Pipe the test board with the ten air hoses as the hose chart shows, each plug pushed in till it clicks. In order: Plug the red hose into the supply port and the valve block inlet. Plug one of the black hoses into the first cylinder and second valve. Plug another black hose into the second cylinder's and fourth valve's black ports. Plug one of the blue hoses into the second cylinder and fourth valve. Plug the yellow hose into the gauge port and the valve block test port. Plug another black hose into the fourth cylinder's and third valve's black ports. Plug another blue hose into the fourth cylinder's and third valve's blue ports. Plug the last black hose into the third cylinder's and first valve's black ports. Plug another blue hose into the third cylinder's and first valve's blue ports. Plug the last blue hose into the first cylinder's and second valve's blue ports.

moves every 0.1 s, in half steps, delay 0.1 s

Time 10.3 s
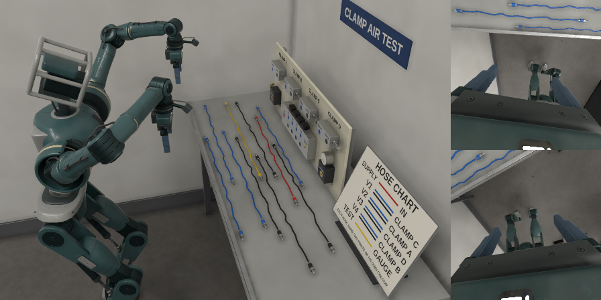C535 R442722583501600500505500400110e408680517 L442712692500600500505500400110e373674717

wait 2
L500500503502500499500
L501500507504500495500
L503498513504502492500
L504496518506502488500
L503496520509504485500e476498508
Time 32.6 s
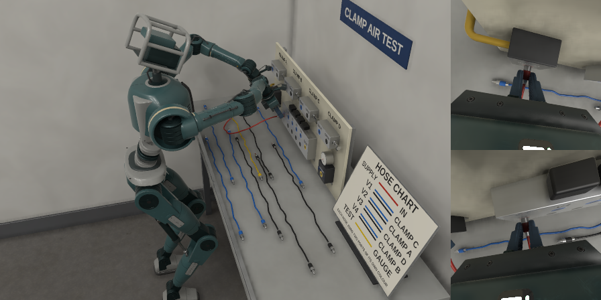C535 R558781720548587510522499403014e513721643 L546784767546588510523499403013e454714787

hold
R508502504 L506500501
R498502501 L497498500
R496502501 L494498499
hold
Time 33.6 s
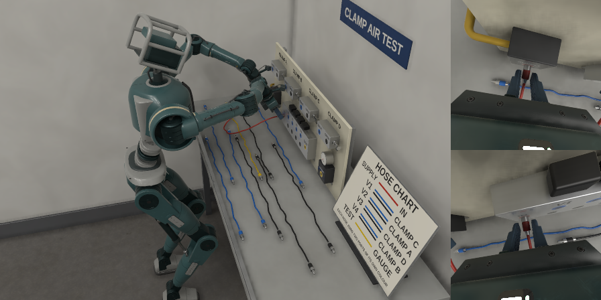C535 R558781720550586511523500403028e513720642 L545783767547588510523499403025e452714788

hold
R503498500
L500498500
R497490500 L499490498e499486498
R492476499500500500504 L493478498501500502504e491484502
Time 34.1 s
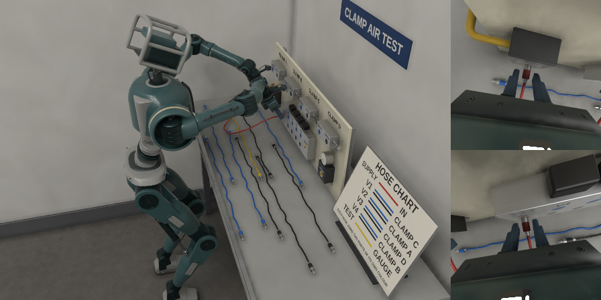C535 R558781720549586511523500403028e513720642 L545783767547588510523499403028e452714788

R478458494 L478460494e481486508
R466448489 L464448493500498500500e464480513
R464454470500506500500 L462450487499494498500
R472468448500512503500 L467466480500488500500
R492490425500522503500 L482488474501480502500
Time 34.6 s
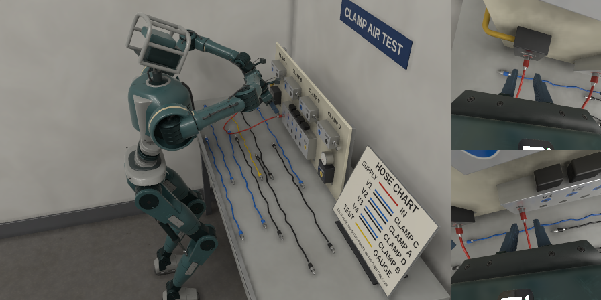C535 R551770715550586510520500402032e514712637 L538772765547588511526498403032e446710790

R509508407500528500500 L497504470500472500500
R518518397500530500500e514486436 L503510468500470500500
R519518394498532501500e510486434 L504508466502470499500
R516516394498532501500e508494435 L503504465502470499500
R516514394498532501500e506500432 L501502466500468500500
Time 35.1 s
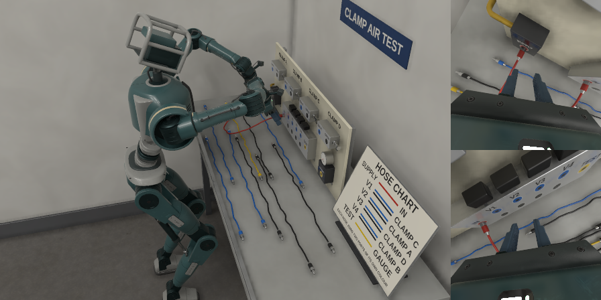C535 R554772689550586497493500400032e518707620 L537773756542588523550499413032e453706786

R516514394500534500500 L501500466500468500500
R516514394500534500500 L501500466500468500500
R516514394498532501500 L501500466502468499500
R516514394498532501500 L500500464502470499500
R516514394498532501500 L500500464500470500500
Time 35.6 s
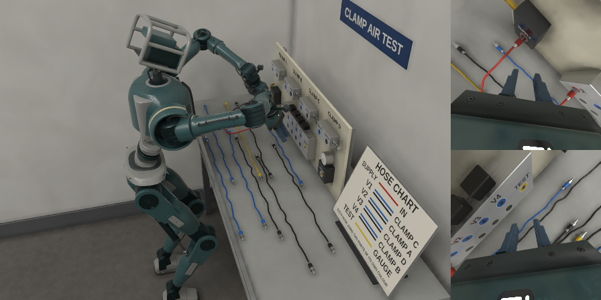C535 R559776659547586482463500407032e518708601 L537773747533587536574500433032e465704777

R514514395500532500500 L501500466500468500500
R514514395500532500500 L501500466500468500500
R514514395498532501500 L500500464500470500500
R514514395498532501500 L500500464502470499500
R516514396500534500500e479506448 L500500464503468500500
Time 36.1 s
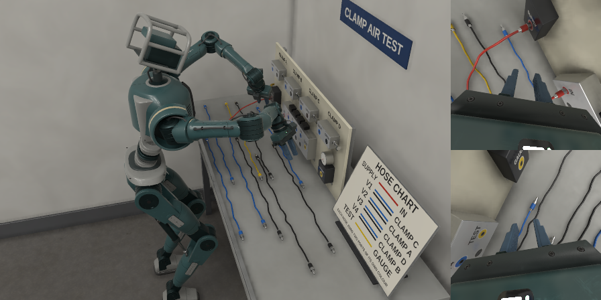C535 R563780630539587469436500423032e515710583 L537773737521587544591500458032e475704766

R516514396499534498500e479504453 L500500464501468502500
R514512395497532500500 L500500464500470500500
R513512396498530501500 L499500463502470499500
R513512403500530500500 L500500464502470499500
R510512421500524500500 L501500472500476500500
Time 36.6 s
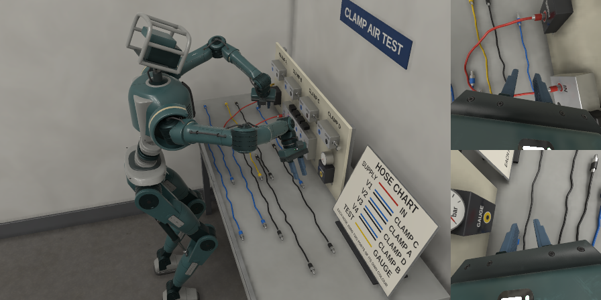C535 R567784601527587458416500446032e509713569 L537773727506587549599500486032e484705753

R507508447500516500500 L499500483500484500500
R503502475500508500500 L499500493
R502500493 L500500497
hold
hold
hold
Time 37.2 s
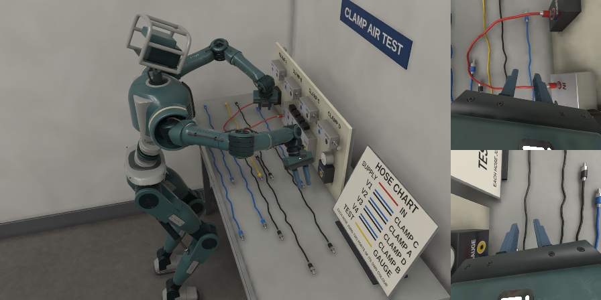C535 R569785591522587456411500455032e506715564 L538773723501587550600500497032e487706748

B500496500
B500490500
B501484500
B502479500
B502474500
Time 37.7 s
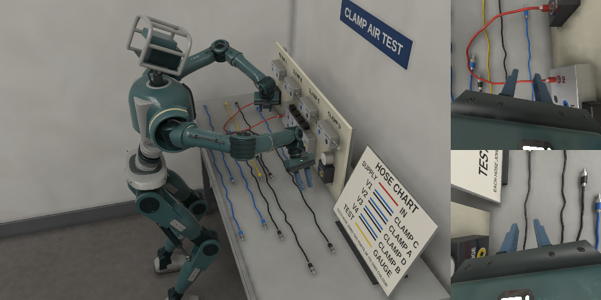C535 R570785587523587456411500455032e507715561 L539773719502587550600500496032e488706745

B502469500
B502467500
B503466500
B503467500
R500500500 B502469500
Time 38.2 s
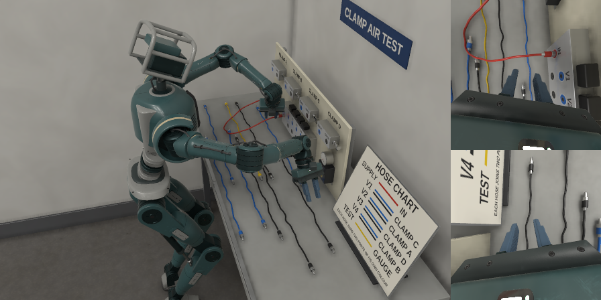C535 R575785570523587456411500455032e513715545 L544773702502587550600500496032e493706729

B502472500
B502475500
B502480500
B501486500
B500493500
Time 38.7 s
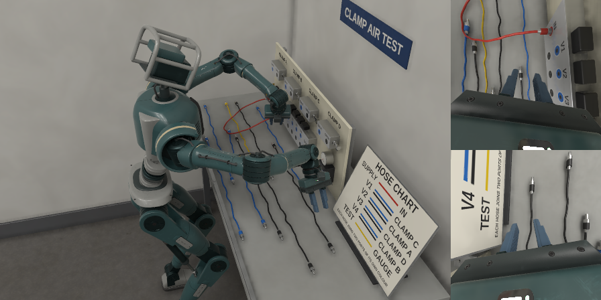C535 R580785557522587456411500455032e517715530 L549773689501587550600500496032e497706714

hold
hold
hold
hold
hold
R502508480500506500500 L499520493500494500500
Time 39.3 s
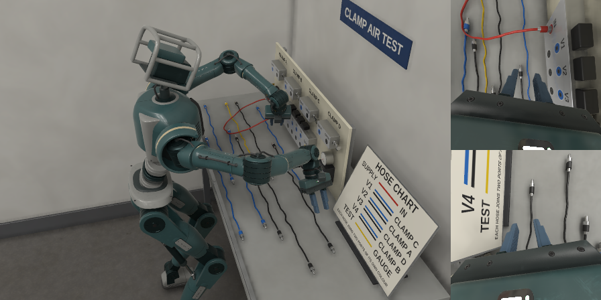C535 R580785556523587456411500455032e517715529 L549773688501587550600500496032e498706713

R507516457500514500500 L501544484500486500500
R512526427500524500500 L502570476500478500500
R514532413500528500500 L502584470502474499500
R512528425500524500500 L502576473502478499500
R509520447499516498500 L501554479499484498500
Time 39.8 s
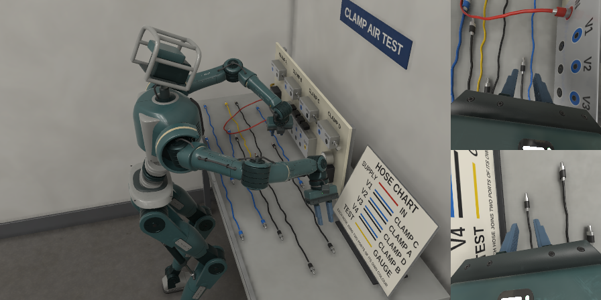C535 R582790542515587453405500470032e516718526 L549786683494586550599501512032e502715706

R505508474499508498500 L500526490499490498500
hold
hold
R498500501500500500500 L500500500
R500500500
hold
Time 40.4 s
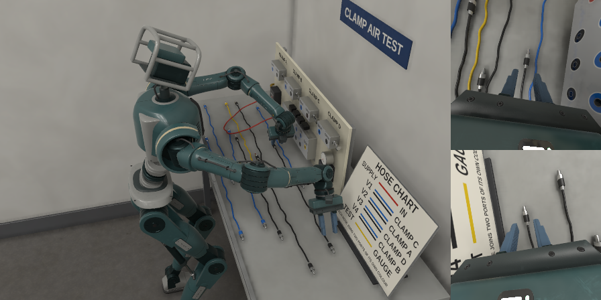C535 R583793534512587451403500477032e516720525 L549794681490587549598500520032e504721702

R500506497 L498506507500502500496
R503516490 L495516519
R505526484 L492528532
R507532479 L491534540
R505534481 L493534533500502500500
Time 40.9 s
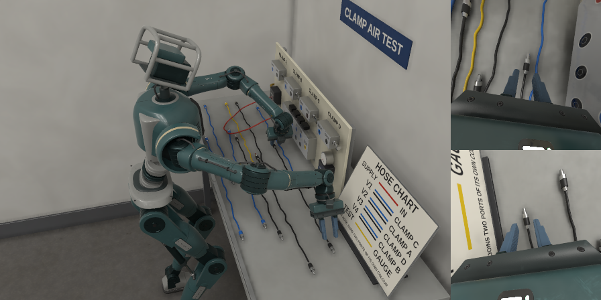C535 R584797532511587451403500477032e516721525 L548798685491587549598500519028e503722705

R503532488 L496532521
R501528494 L499528508
R499522496 L501522504
R500514497 L498514501
R500506500 L498506501
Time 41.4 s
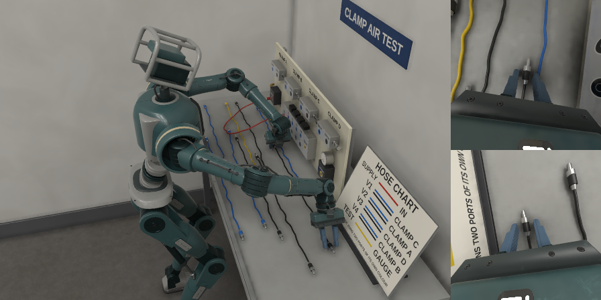C535 R584804529512587451403500477032e517725526 L547805690491587549598500518028e502726708

hold
hold
R500502500 L500504500
R502500499501500502469 L499500498500500500472
hold
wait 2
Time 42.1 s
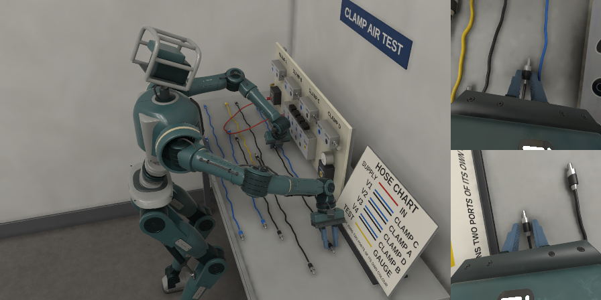C535 R585804529512587452403500477022e517725526 L547805689491587549598500518015e502726708

hold
hold
hold
hold
R495486506 L501484494
R491468515 L501466484
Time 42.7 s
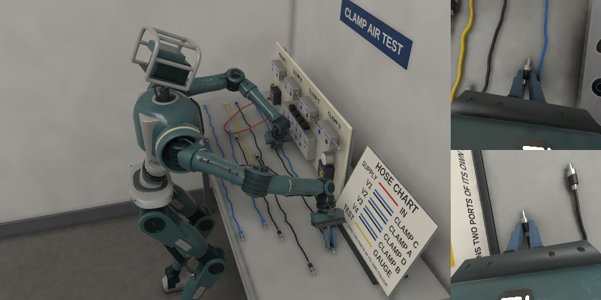C535 R584804529511587452403500477014e517725526 L547805689491587549598500518014e502726708

R487448525500498500500e490472490 L500444474
R481436538500496500500e491466492 L499426473500502500500
R481436553500490500500e495468496 L498414491500510500500
R482442568500484500500 L494406512501516502500
R481446580500480500500 L492400529501520502500
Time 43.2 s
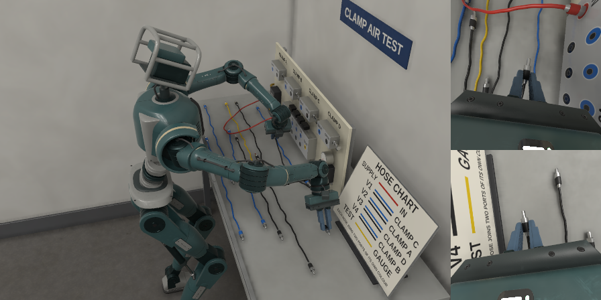C535 R580789540515587452404500471014e514718524 L547786685494587550599499513014e501716708

R481448586498476501500 L491400535500524500500
R482448588498474501500 L491398535500524500500
R483448589500474500500 L491398535500524500500
R482450588500474500500e512468529 L491398537501524502500
R480450589500474500500 L491398537501524502500
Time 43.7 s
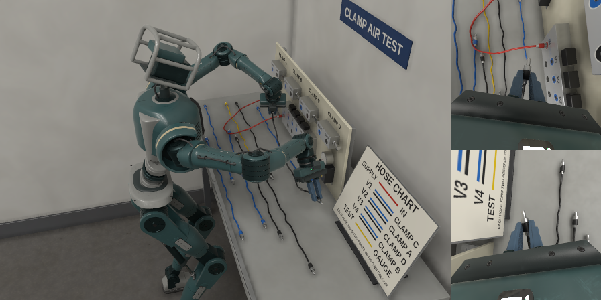C535 R575774564526586456414500450014e516712528 L544758695506586550599499490014e492700720

R482450588500474500500 L490398536501524502500e449448529
R480450589500474500500 L491400535500524500500e443438521
R482458590500474500500 L491414535500526500500e444450523
R481468596500474500500 L491432537500526500500
R480482602500472500500 L489462541500528500500
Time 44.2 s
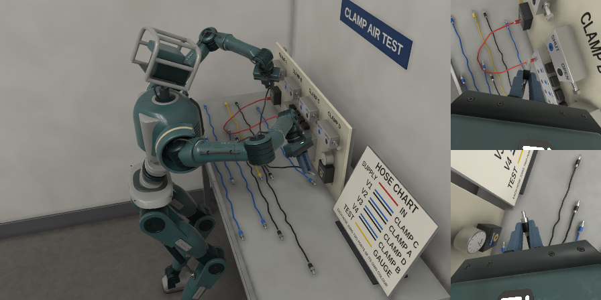C535 R569762589536586464429500430014e520703539 L541732704518586547594499466014e477685728

R478492606500468500500 L489488541500530500500
R477500607501468502500 L489498541500530500500
R477500607503470500500e516488569 L489500541501530502500
R477502607502470499500 L489500541500530500500
R476500610500468500500 L489500541500528500500
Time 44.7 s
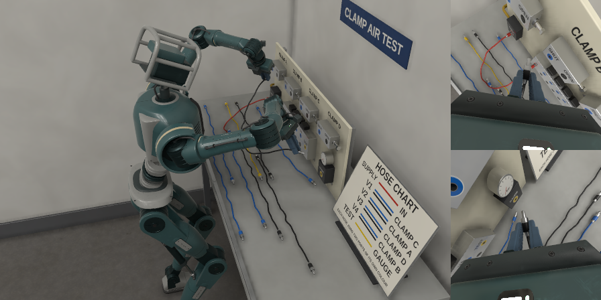C535 R563760618545586476452500412014e526700556 L538729716531586540580499440014e465687740

R476500610500468500500 L489500541500528500500
R475500608502468499500 L488500540500530500500
R475500608502468499500 L486500541500530500500
R475500608500468500500 L486500541500530500500
R475502608500468500500 L488502540500530500500
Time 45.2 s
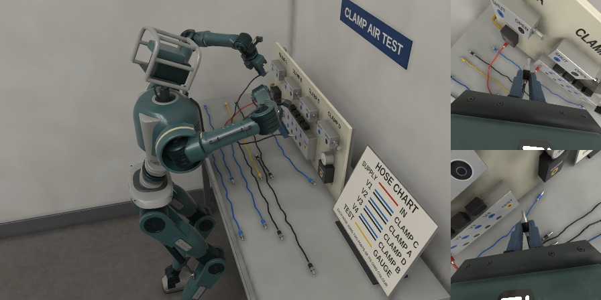C535 R556760648551586490481500402014e527700578 L535729727542586530560499420014e452695751

R475506608502470499500 L488504540500530500500
R476518602502470499500 L487514538500528500500
R478534598502472499500 L487526535500528500500
R480546594502472499500 L489534534500526500500
R480552589500474500500 L490536533501524502500
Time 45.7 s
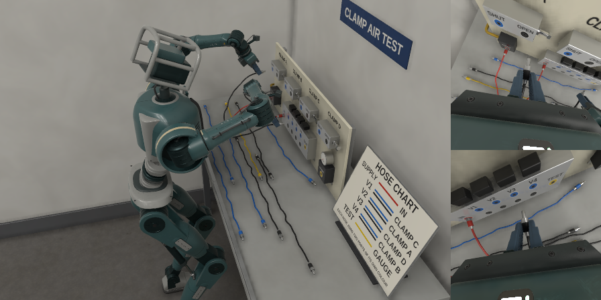C535 R549765677552585504508500400014e524705599 L531733738549585517536499407014e440705758

R493554572500480500500 L502534529501520502500
R508556552502486499500 L517530522498514501500
R526560530503492500500 L534524514
R537560515 L543520510500502500500
R534548504500500500500 L536514507
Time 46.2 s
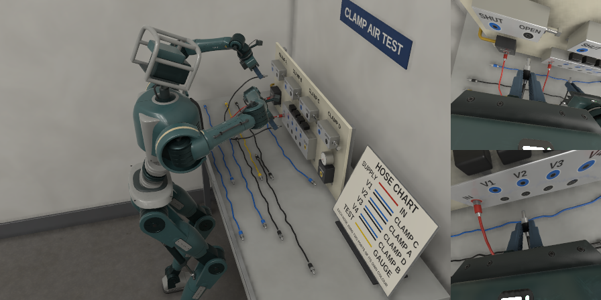C535 R550781692550586512523500403014e521716612 L535741744550586510523498403014e437710760

R522530503 L525510506
R511514501 L512504503
R504506499
hold
L500500500
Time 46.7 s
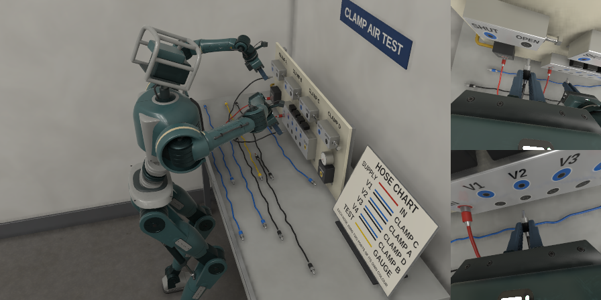C535 R555787693551585512523500403014e520722614 L540743745550586511523499403014e442710759

hold
R500500500
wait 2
R514496495500500503500 L513496513
R527494489 L523494523
R528498491 L524498517
R519502498 L517502509
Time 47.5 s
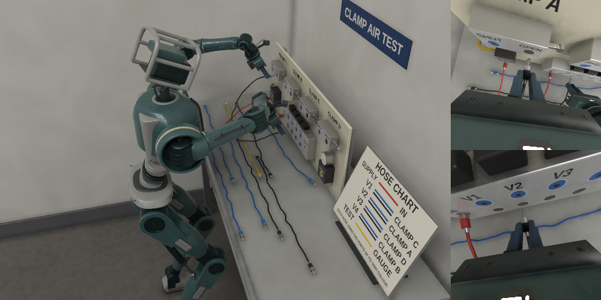C535 R558786691550586512522500403014e521722613 L543742748550586511523499403014e443709758

R514504502 L515504506
R514504502 L514504505
R512502503 L512502503
R512500503 L512500503
R510500503
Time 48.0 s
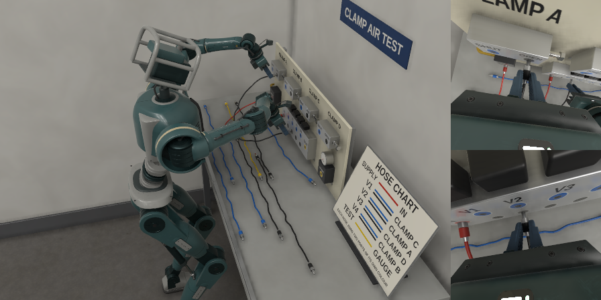C535 R562787692549586512523500403014e520723614 L547743750550586510523499403014e447709757

R508502501500500500500
L507502502
R506502501
L508502501
R514502502 L515502503
R521502504 L521502504
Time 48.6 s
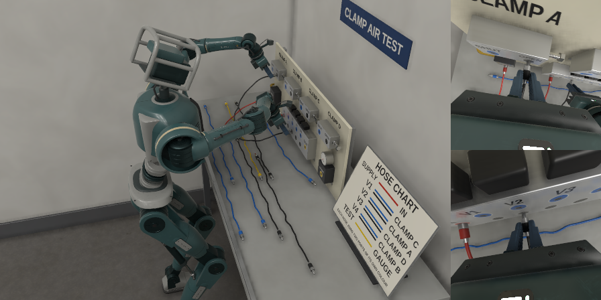C535 R562787692549586511523500403014e520724614 L547743750550586511523499403014e448708757

R525502506 L524502504
R528502506 L528502506
R528502506
hold
L518502504
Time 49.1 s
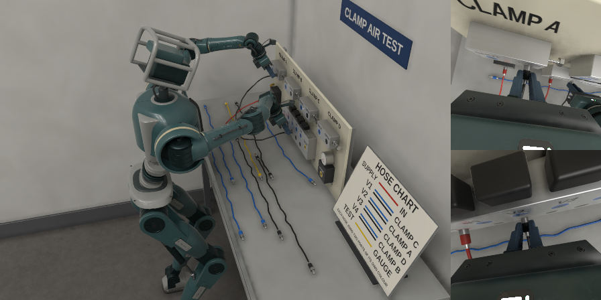C535 R565787692548587510522499403014e519725616 L549743750549587510523499403014e451708756

hold
R515502503 L517502502
R506502501 L506502501e491494502
R497502500 L496502498
R494502499 L496502498
L496502498
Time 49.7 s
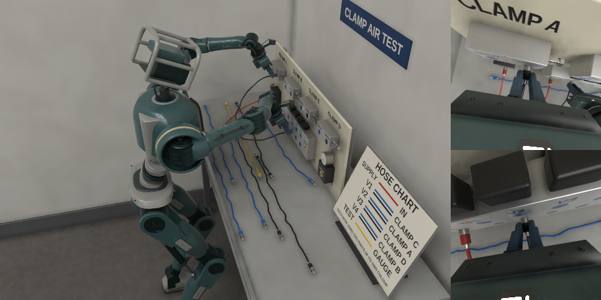C535 R565787692549586511523500403014e520724615 L549743750550586511523499403014e449707757

hold
hold
R496500498498500501514 L496500498500502503514
hold
hold
L500500500
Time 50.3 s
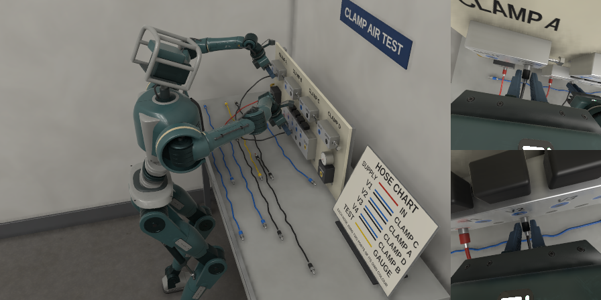C535 R564787692550586511523500403023e520724615 L549743750550586510522499403023e449707757

R501500502
L503500500
R500494500 L500492500
R496482498 L496482498
R485466497500500500504 L485466497500500500504
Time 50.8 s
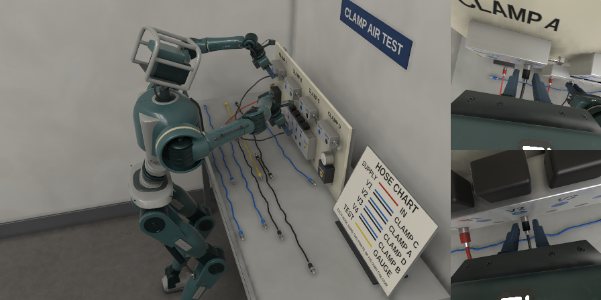C535 R564787692549586511523500403028e520724615 L549742750550586510522499403028e449707756

R469452493 L468452495
R462448487500504500500 L458452495500496500500
R460458481500508500500 L456464502500490500500
R468476475500516500500 L461488512500480500500
R481496469500524500500 L470516526500470500500
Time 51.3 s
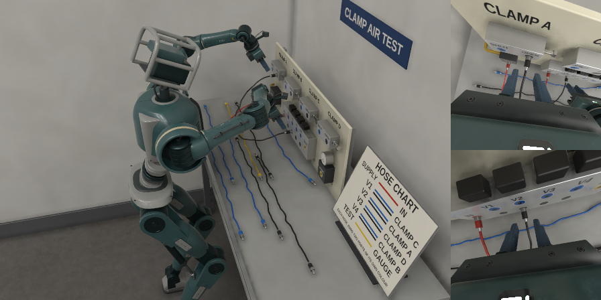C535 R556775690550586510520500402032e521715610 L540732749550586512525499403032e443706757

R489508466500530500500 L473532534500466500500
R492510463498532501500 L474536535500464500500
R489510463498532501500 L474536535500462500500
R489510463500530500500 L474536535500462500500
R489510463500530500500 L474536535501464502500
